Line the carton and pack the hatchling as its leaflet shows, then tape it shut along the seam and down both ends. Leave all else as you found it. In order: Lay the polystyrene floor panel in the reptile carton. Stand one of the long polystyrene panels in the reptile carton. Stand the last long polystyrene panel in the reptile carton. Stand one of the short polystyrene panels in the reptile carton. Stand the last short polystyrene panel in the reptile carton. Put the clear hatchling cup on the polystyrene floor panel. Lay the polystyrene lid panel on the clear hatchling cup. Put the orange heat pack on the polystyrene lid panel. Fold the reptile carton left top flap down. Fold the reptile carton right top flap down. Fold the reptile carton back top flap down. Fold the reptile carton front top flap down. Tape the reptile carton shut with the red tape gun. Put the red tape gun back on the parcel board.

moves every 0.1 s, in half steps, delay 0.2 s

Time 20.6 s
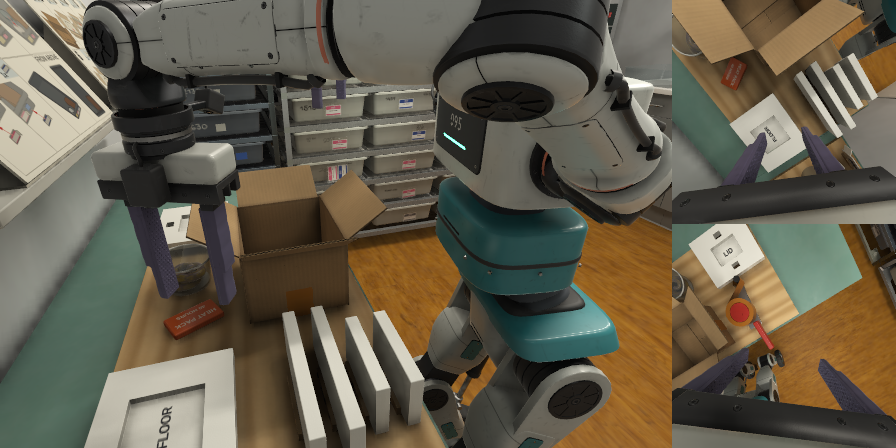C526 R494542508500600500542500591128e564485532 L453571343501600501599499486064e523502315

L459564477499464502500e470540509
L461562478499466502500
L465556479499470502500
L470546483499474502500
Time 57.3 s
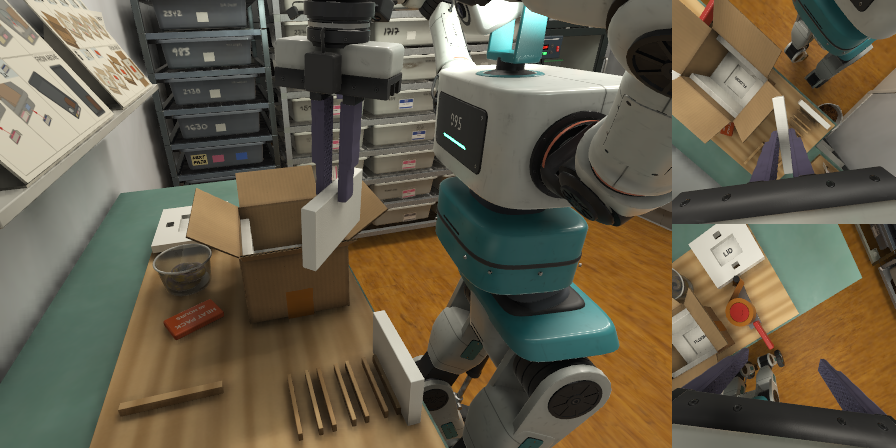C526 R494542508500600500542500591128e564485532 L494547370494599508587509452018e540495304

L449504593504532506500
L451504593504532506500
L451504593504532508500e449498574
L453508594504534508500e453500577
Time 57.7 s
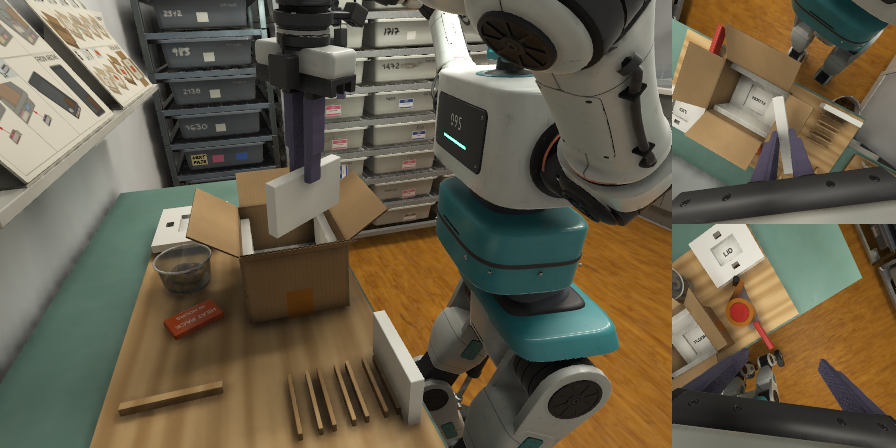C526 R494542508500600500542500591128e564485532 L483547390494599512572513432018e527493319

L457510595504534506500
L462516597502532505500
L466520598502532505500
L469524597504532506500
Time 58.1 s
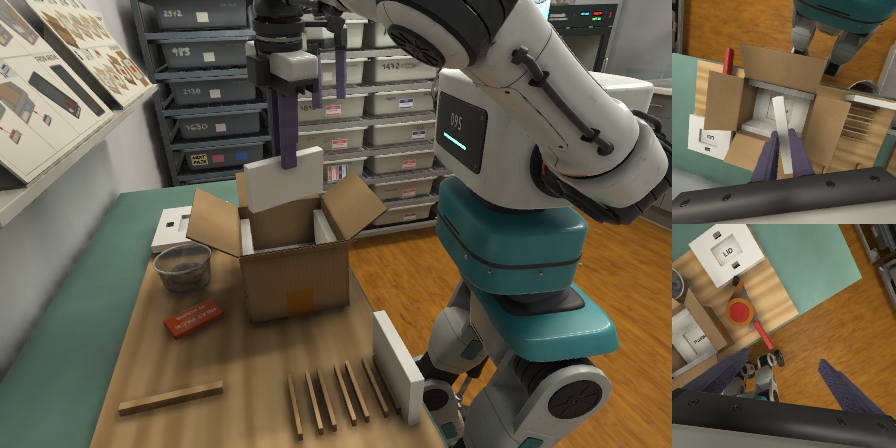C526 R494542508500600500542500591128e564485532 L474549411494599516552517416018e516495337

L472524594504532506500
L476522583504528508500e484516573
L481518568502522505500
L489510538501512503500
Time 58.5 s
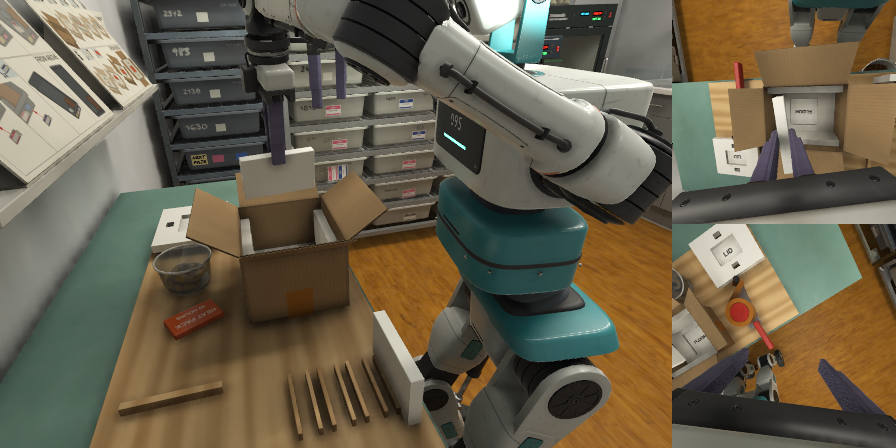C526 R494542508500600500542500591128e564485532 L468554432495598519530520407018e510500355

hold
hold
L501500498
hold
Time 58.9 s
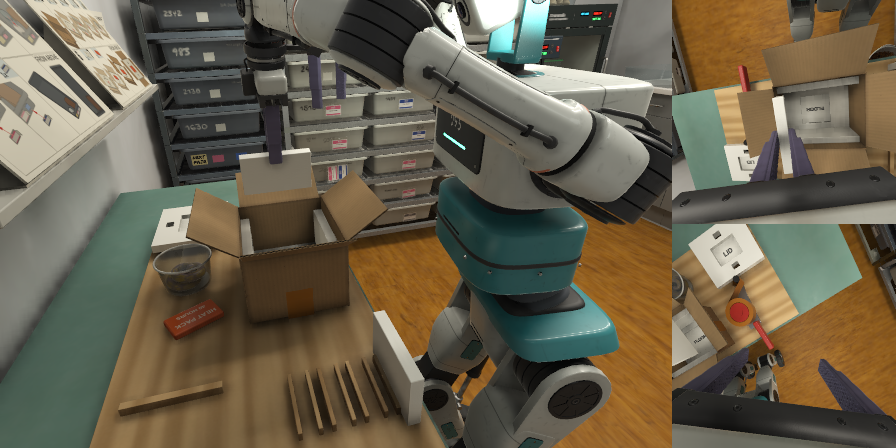C526 R494542508500600500542500591128e564485532 L467556436495598520525521405018e509501360

hold
hold
L502514505500500506500
L506528513498502512500
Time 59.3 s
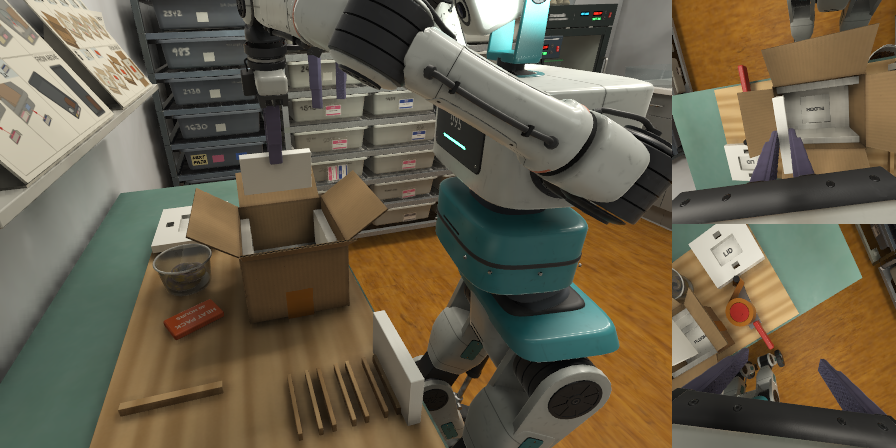C526 R494542508500600500542500591128e564485532 L467556437495598520525521405018e509501360

L506540515497502514500
L506546513498502512500
L504546508
L501538503499500502500
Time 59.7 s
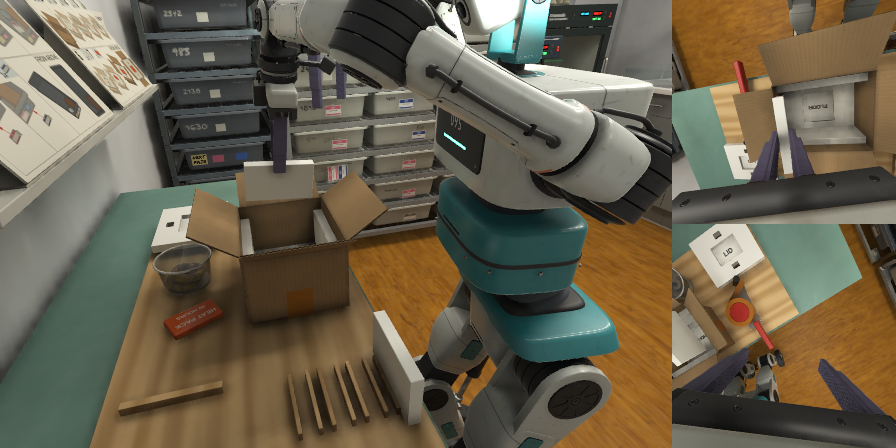C526 R494542508500600500542500591128e564485532 L468564439486597518522521405018e509502359

L500532500
L500530500
L504520501
L504514501501500496500
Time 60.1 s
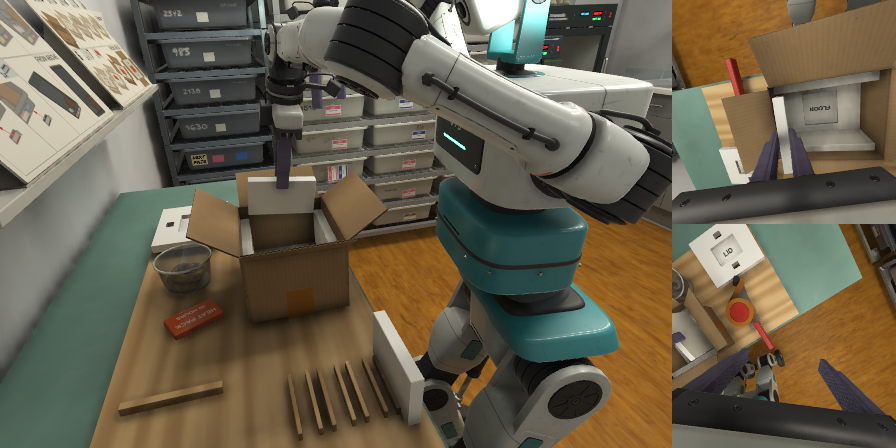C526 R494542508500600500542500591128e564485532 L469572440485597518521521405018e508504358

L498518499504500489500
L491530497504500482500
L492542497503500486500
L496550501
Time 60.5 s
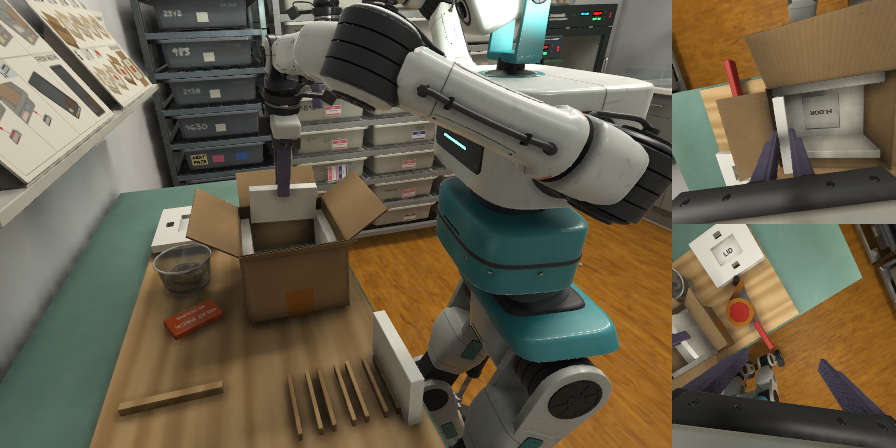C526 R494542508500600500542500591128e564485532 L468576439493598520523521405018e506509358

L497554501
L499554502
L498542506
L497526508e497508509
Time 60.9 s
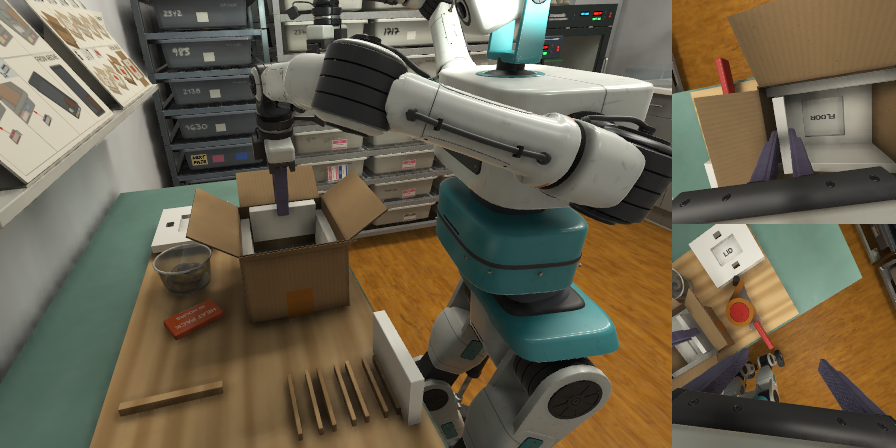C526 R494542508500600500542500591128e564485532 L468588440495598520524521405018e503515359

L497518508e499504508
L498514506500500500510e500504506
L499510504500500500503
hold
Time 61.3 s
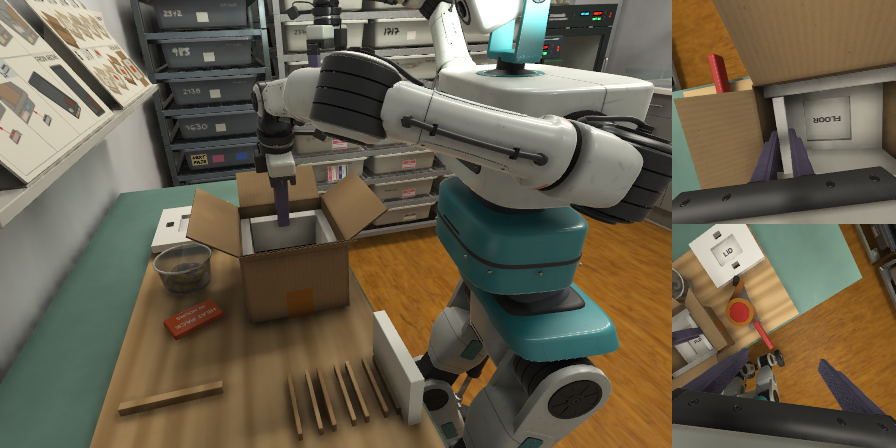C526 R494542508500600500542500591128e564485532 L467593441495598520524521405018e503517361

hold
hold
hold
hold
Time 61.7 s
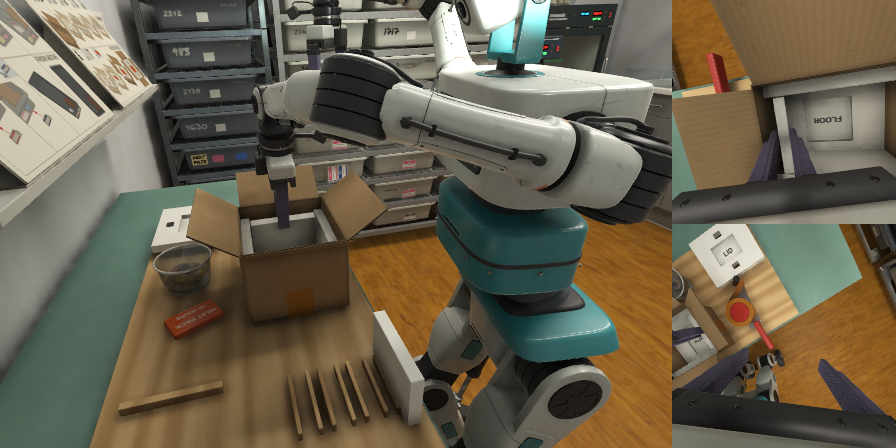C526 R494542508500600500542500591128e564485532 L467593441495598520524521405021e503517361

hold
L499486502
L499472502
L501460498
L501450492500500500513
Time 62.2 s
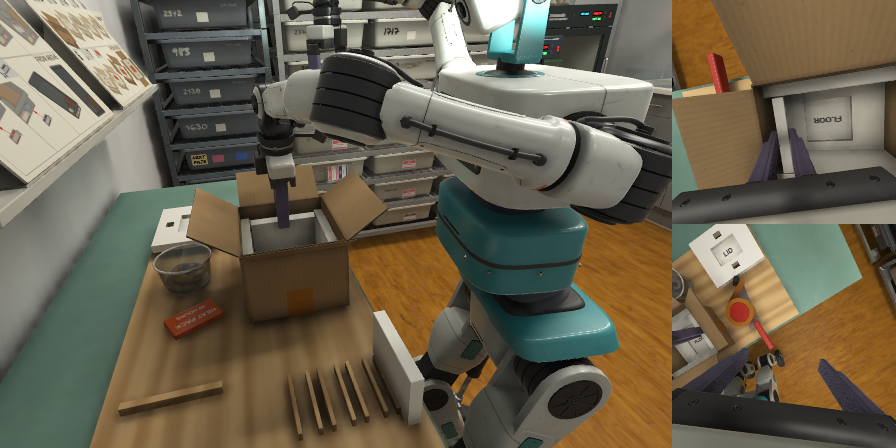C526 R494542508500600500542500591128e564485532 L467591442495598520524521405021e503516361

L502430488501490498500
L508418484499480497500
L514420473497472497500
L521434463498468495500
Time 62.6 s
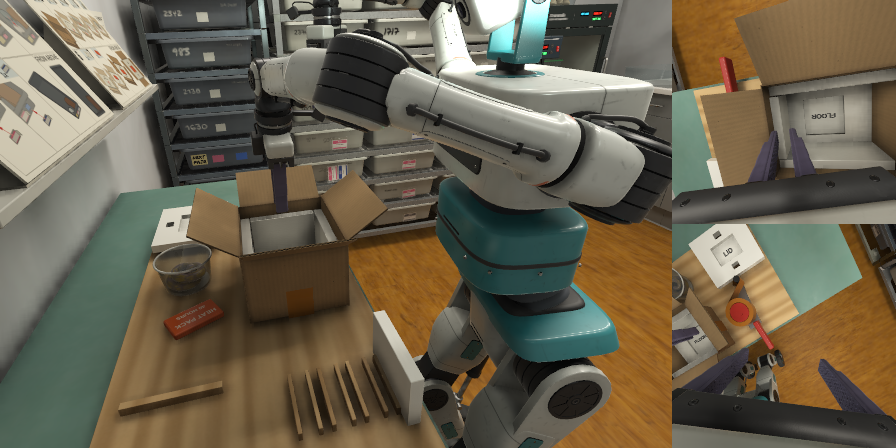C526 R494542508500600500542500591128e564485532 L467578440494598520529521406024e506509359

L529456447498466495500
L536476432498464495500e526460441
L542490421496464494500e530464432
L547498419496464492500e531472428
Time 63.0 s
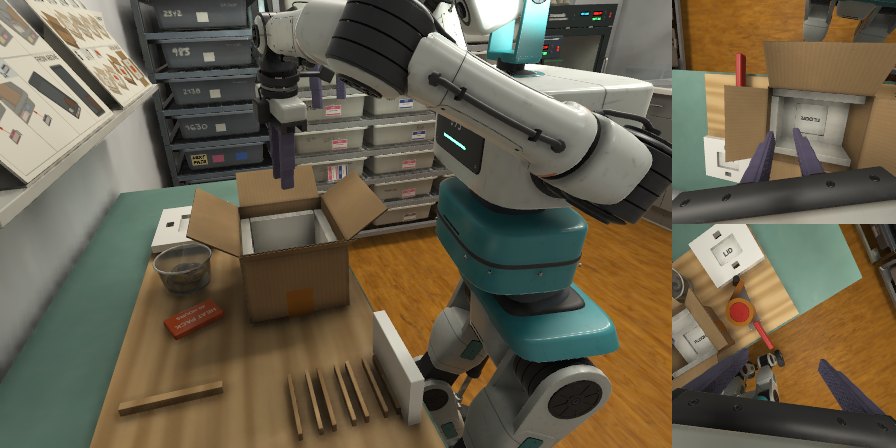C526 R494542508500600500542500591128e564485532 L473566430492598517551518416034e511499349

L548502415496464492500
L548502415498466495500
L548502415498466495500
L548500415496464492500
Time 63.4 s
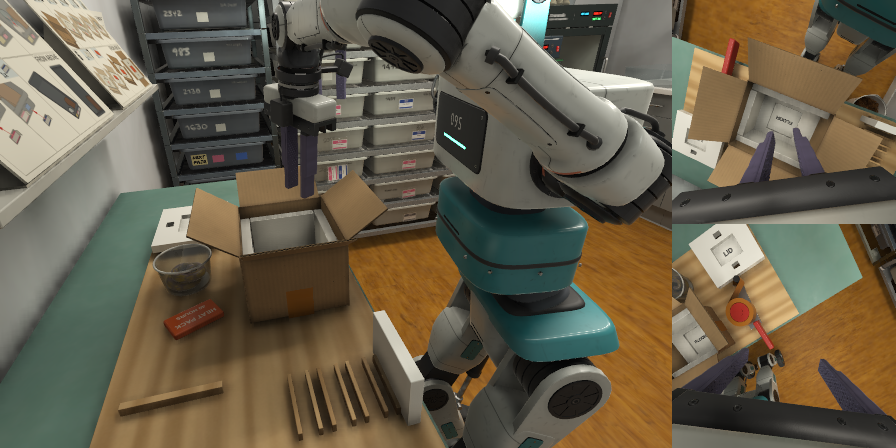C526 R494542508500600500542500591128e564485532 L483565412492599513573514433034e519494332

L548500415496464492500e549488437
L547502413496464494500e556490437
L549502413496464494500e556500437
L548500415496466492500e557506439
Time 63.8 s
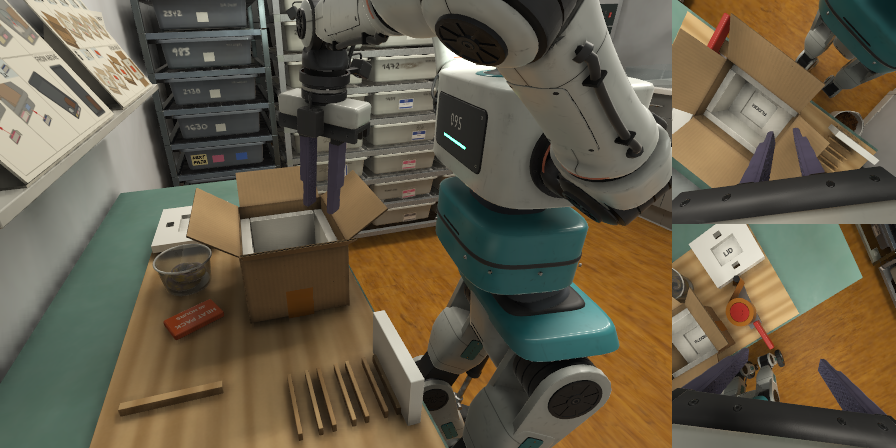C526 R494542508500600500542500591128e564485533 L493565393493599509589511455034e530492317

L548500415496466492500
L548502415496464494500
L548508417496464494500
L544518420496464494500
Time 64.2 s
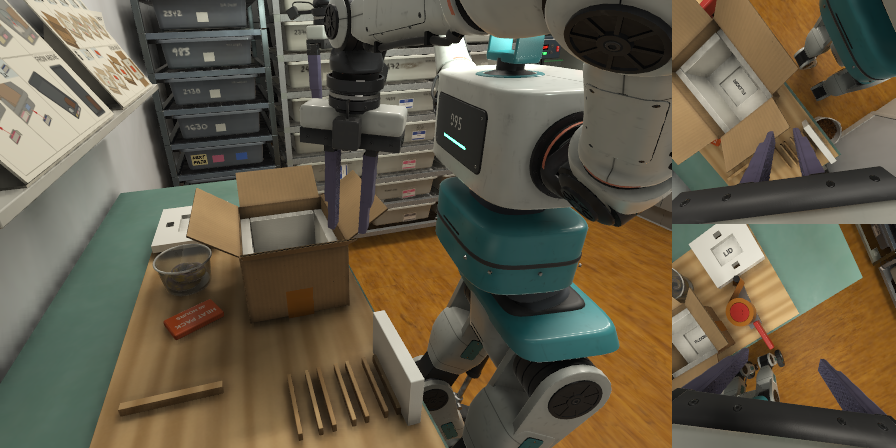C526 R494542508500600500542500591128e564485532 L504565375495600505598506480034e543495302

L540534427496464494500e552534454
L535548436496466494500
L530550449496472494500
L522544461496478494500
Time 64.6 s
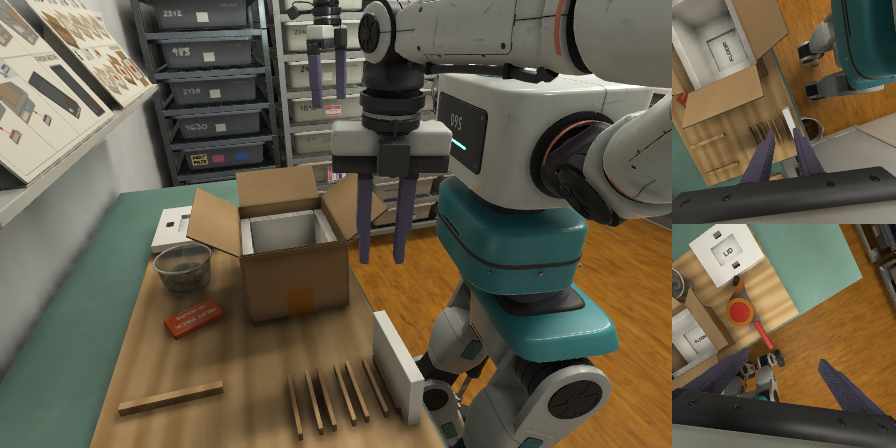C526 R494542508500600500542500591128e564485532 L513571358497600502600503508034e555504291

L512526479497486497500
hold
hold
hold
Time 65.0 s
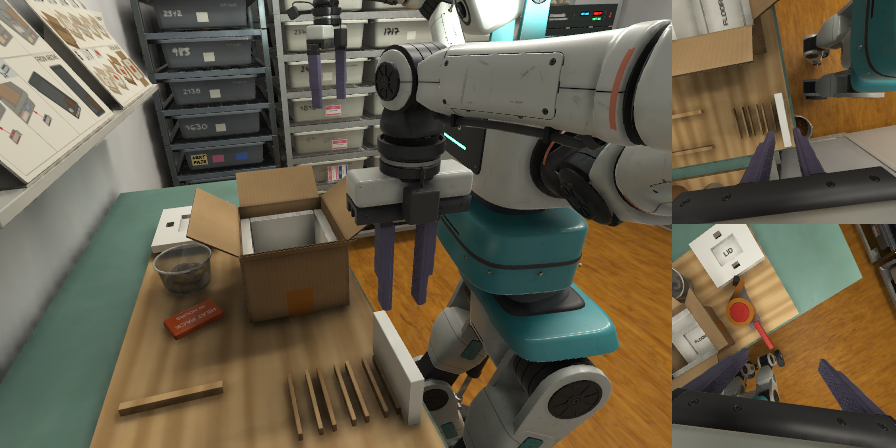C526 R494542508500600500542500591128e564485532 L517578351500600500598500522034e558509288

hold
L499522504500498500500
L497546508500496500500
L495562509500496500500
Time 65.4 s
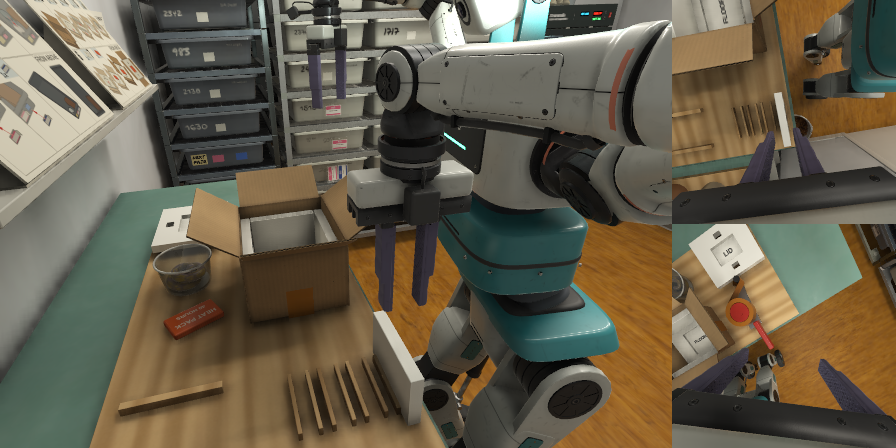C526 R494542508500600500542500591128e564485532 L517579351500600500598500522034e557509288

L495566509500496500500e471526498
L498562506502496501500e477528499
L499552502e487528495
L500538500e491526495
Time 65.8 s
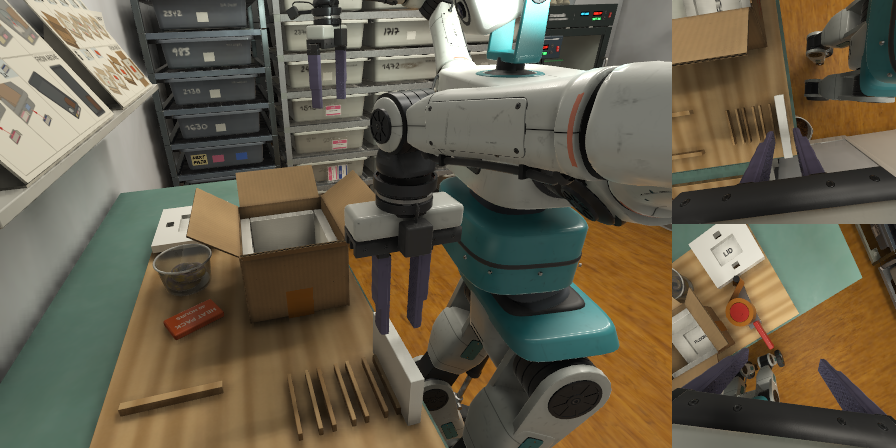C526 R494542508500600500542500591128e564485532 L516592353500600500597500525034e551513288

L500526500e492522497
L500514500e496512499
Le501504498
hold
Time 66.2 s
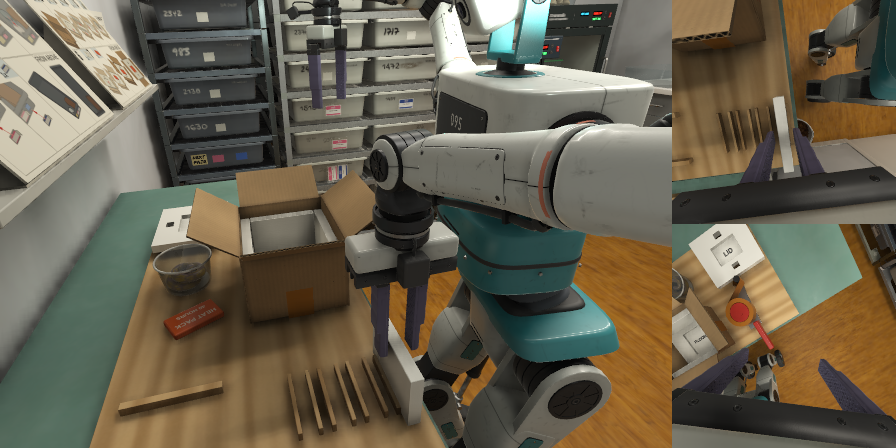C526 R494542508500600500542500591128e564485532 L516600353500600500597500526034e550517287

L500498500500500500479
hold
L500500500
hold
hold
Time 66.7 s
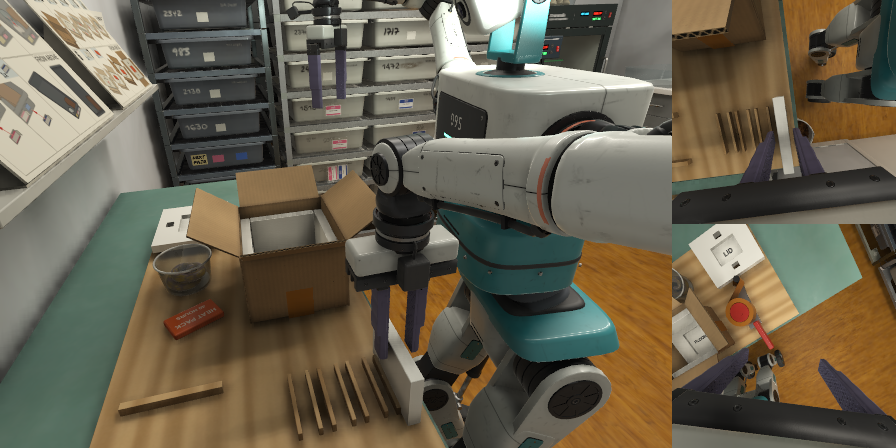C526 R494542508500600500542500591128e564485532 L516600353500600501597500526032e550517287

hold
hold
L500500500500500500494
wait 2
L500472500
L500440500500502500500
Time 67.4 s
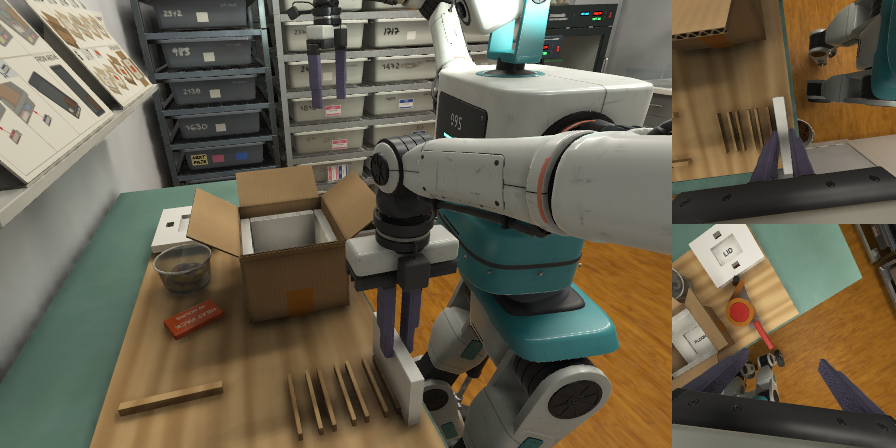C526 R494542508500600500542500591128e564485532 L516600353500600501597500526018e550517287

L501420498498510499500
L502414494497520497500
L503412492498528495500
L503414492498534495500e507470511
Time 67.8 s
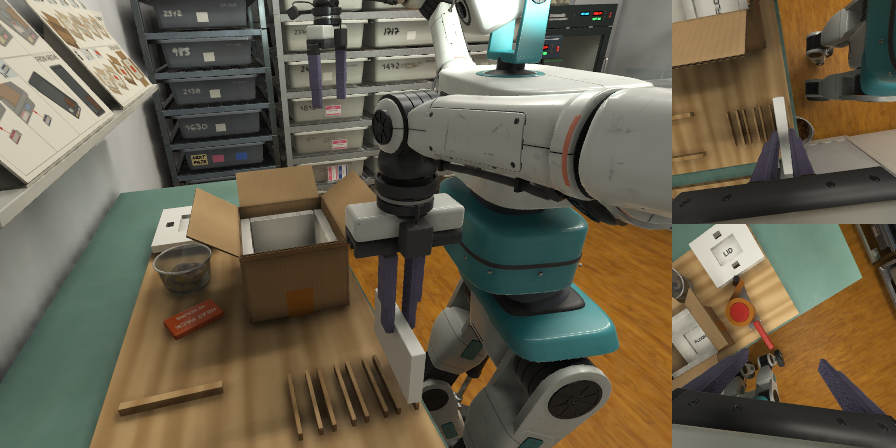C526 R494542508500600500542500591128e564485532 L516584352500600500598500518018e553513287

L503414491496536494500e504466514
L503414491496536494500e501468515
L503416492496538494500e497470516
L499420496496538494500e492468518
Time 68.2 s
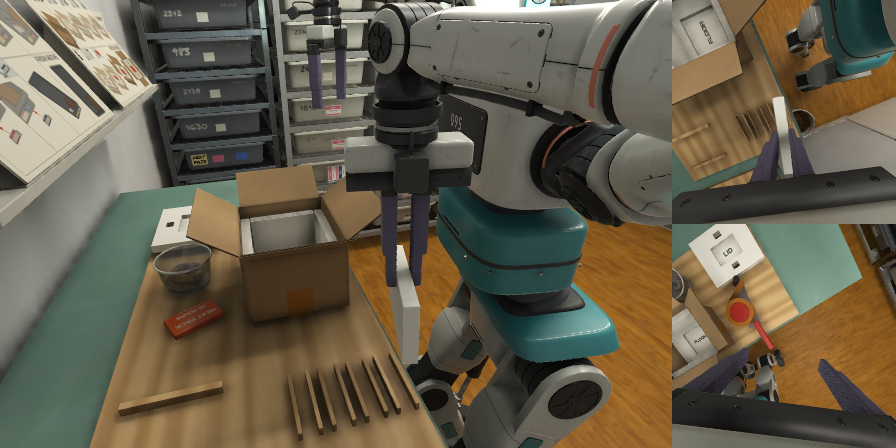C526 R494542508500600500542500591128e564485532 L517565351503600497600497492018e555507289

L492432506496536494500
L483446518496536494500
L472464533498536495500
L463480546498536495500
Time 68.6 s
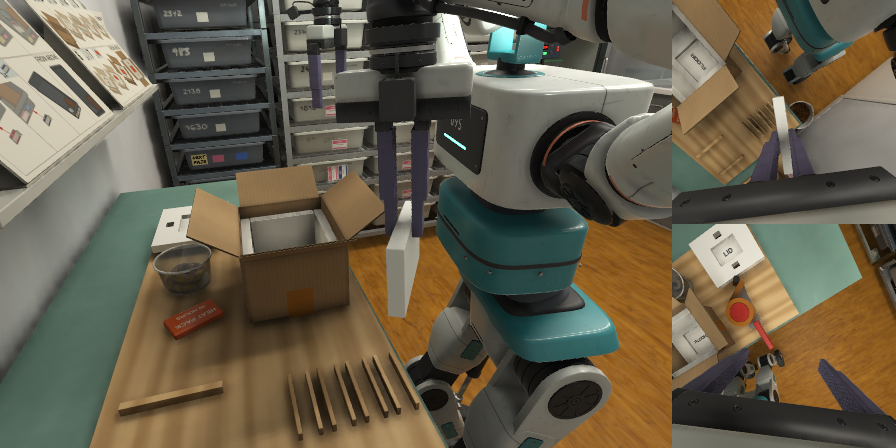C526 R494542508500600500542500591128e564485532 L515550352506600493593492464018e551500295

L455494558497536497500e443468556
L448502565497534497500e440472564
L448504567499534497500e439482566
L447504568499536497500e439490568
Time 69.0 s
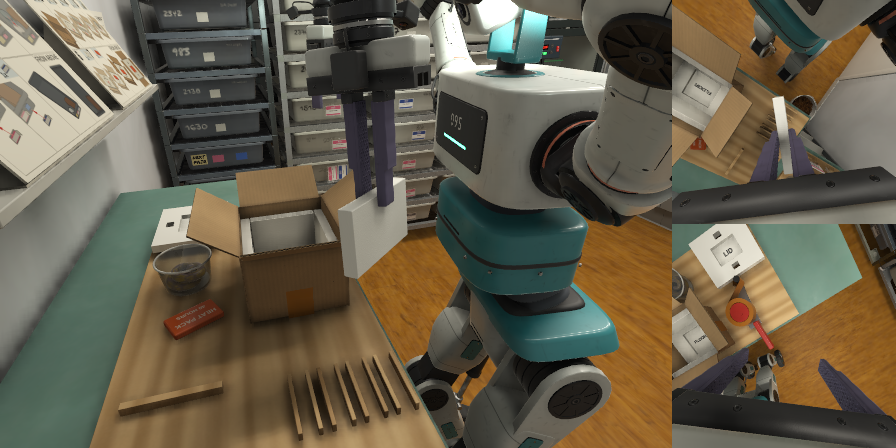C526 R494542508500600500542500591128e564485532 L506547364507599489580487441018e538493307

L447504568499536497500e442494571
L447504568499536496500e447498575
L448504567499536497500e458492579
L448504567499536497500e467488584
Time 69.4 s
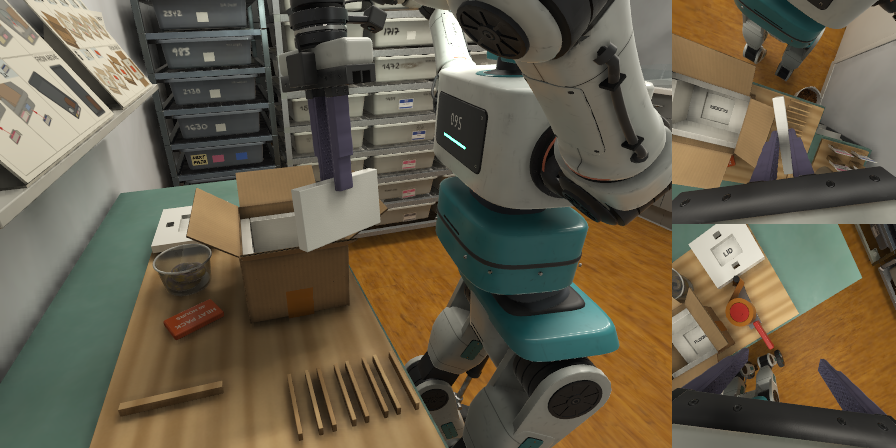C526 R494542508500600500542500591128e564485532 L494548379508599485560484422018e525492324

L445504568499536497500e467496584
L446504566497536497500e469506584
L451504562496532499500e480502584
L459502551498528499500e490500573
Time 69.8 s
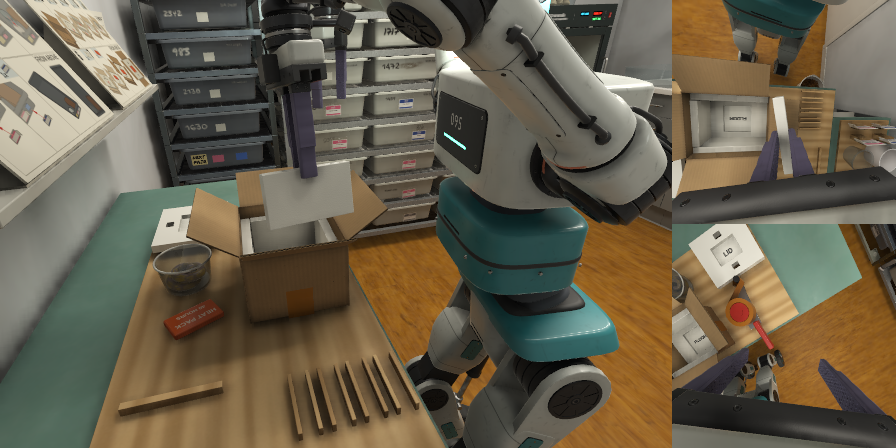C526 R494542508500600500542500591128e564485532 L483549394507598482536480409018e517491343

L475500530500516500500e495500540
hold
L498500499
hold
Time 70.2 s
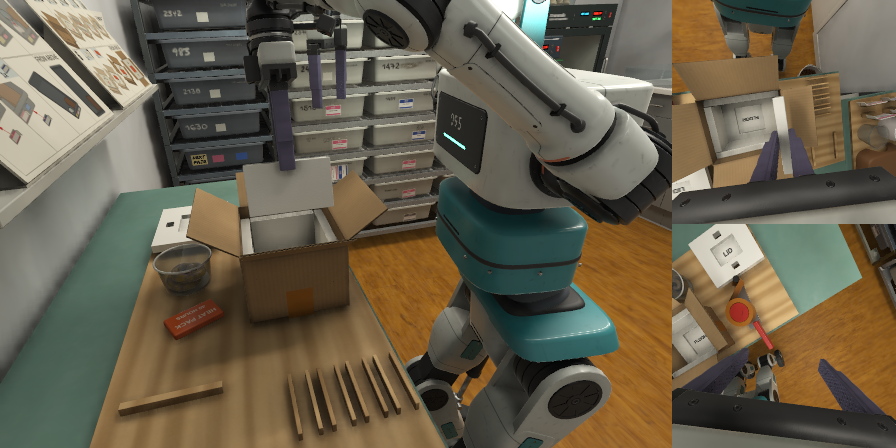C526 R494542508500600500542500591128e564485532 L477549401505598480523479405018e516492353

hold
L500524500498500506500
L502550501498500512500
L502568501497500514500
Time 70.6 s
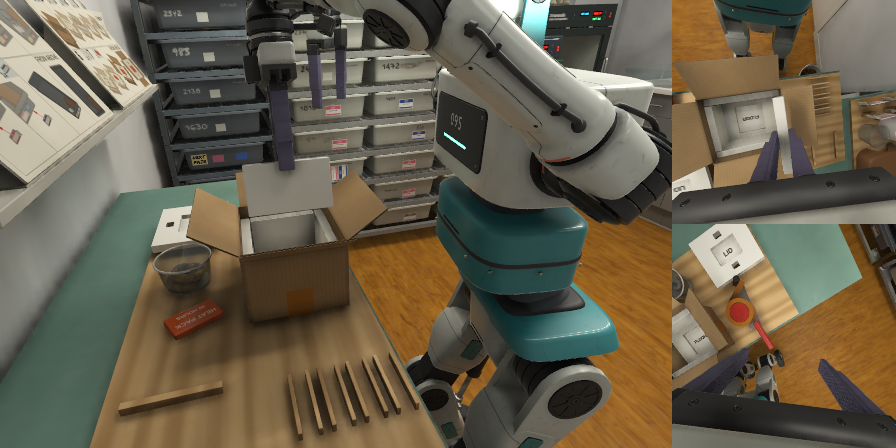C526 R494542508500600500542500591128e564485532 L477551401503598479524479405018e516492352

L502572501498500512500
L502564501
L502550501499500502500e494510500
L500540500
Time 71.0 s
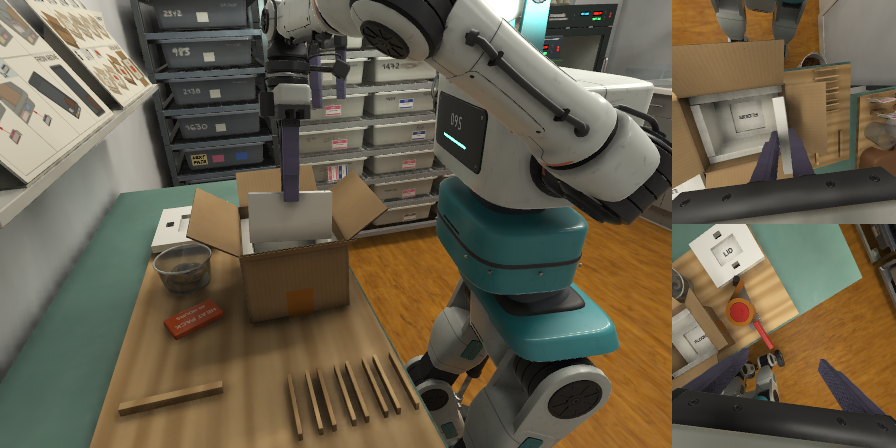C526 R494542508500600500542500591128e564485532 L478566401495597478525480405018e514494349

L501530503
L504520501
L504514501501500496500
L498520499504500489500
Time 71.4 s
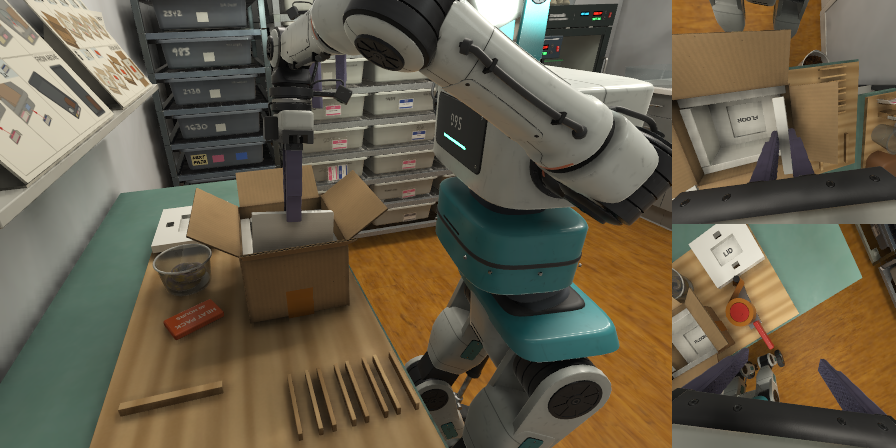C526 R494542508500600500542500591128e564485532 L478573402495597477526479406018e513496350

L491530497505500480500
L491540497
L496550499501500496500
L501554498
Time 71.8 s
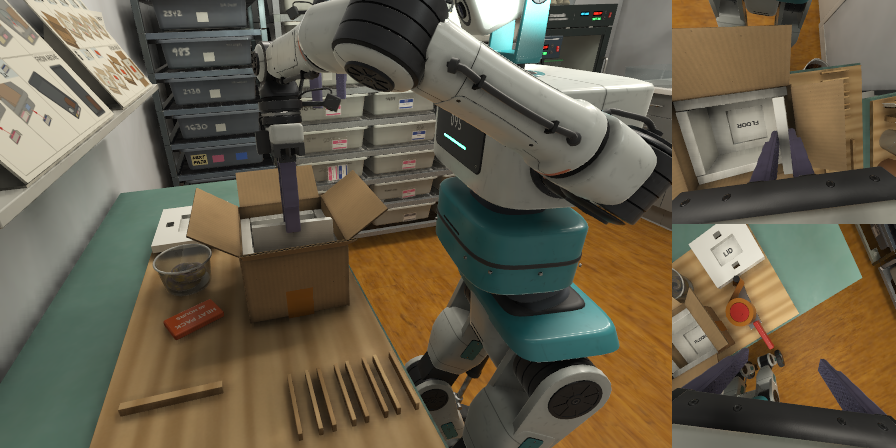C526 R494542508500600500542500591128e564485532 L477579401505598480524479405018e509502350

L499554497
L499542496
L503528492e497506497
L501518492e499500496
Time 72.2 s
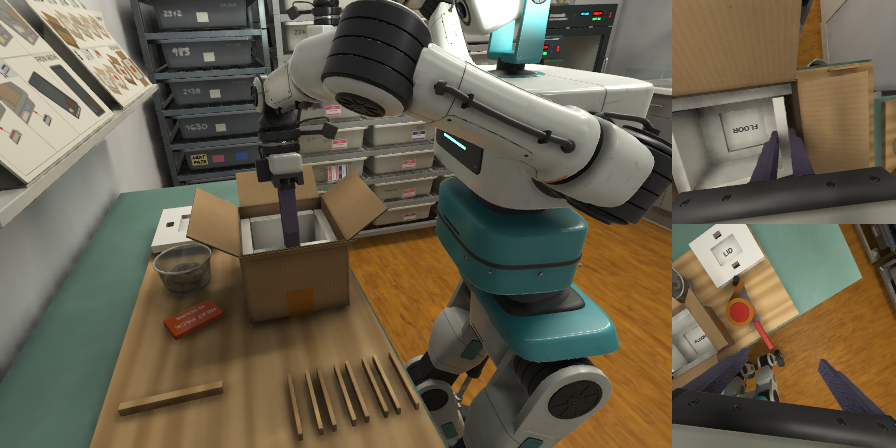C526 R494542508500600500542500591128e564485532 L477590401505598480523479405018e507507349

L500512494500500500510
L501508496500500500503
hold
hold
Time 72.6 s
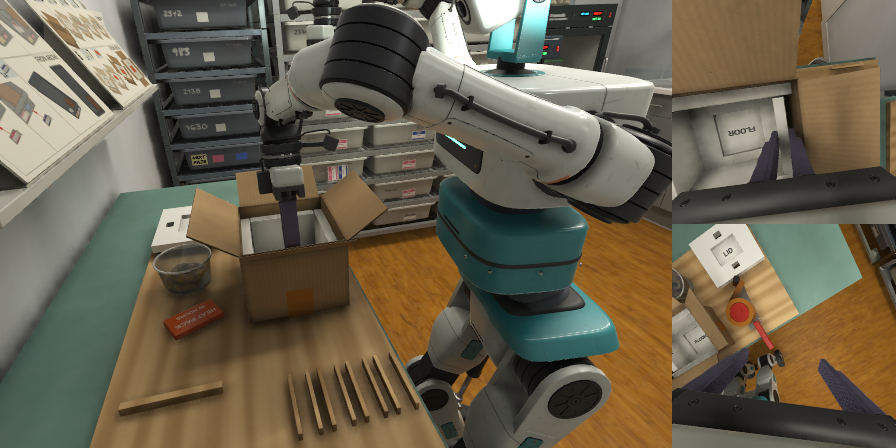C526 R494542508500600500542500591128e564485532 L477593399505598480524480405018e507507348

hold
hold
hold
hold
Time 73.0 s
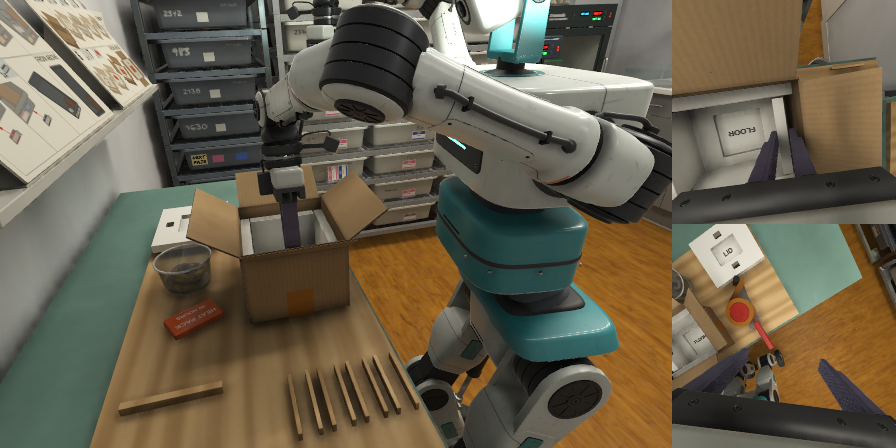C526 R494542508500600500542500591128e564485532 L477593399505598480524479405021e507507348

hold
L498486499
L499472497
L499456502
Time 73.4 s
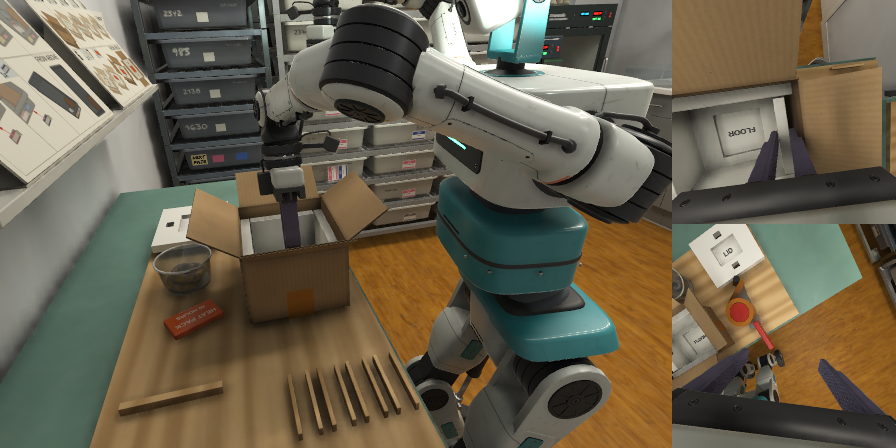C526 R494542508500600500542500591128e564485532 L477592399505598480523479405021e507507348

L497442508500500500479
L497424508
L501410504500498500500
L507416492504486501500e525460489
